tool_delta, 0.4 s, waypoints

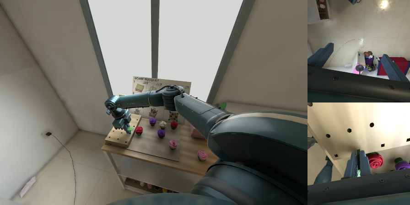R -151 525 417, 24 97 -3, 23 -2 97, 7. L -413 237 -88, 1 100 0, -44 1 -90, 110. Base. Head -36 37. Camera 596, 0 60 80, 100 0 0

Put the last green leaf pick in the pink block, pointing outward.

R474509445500501505493 L500500500 B500500500
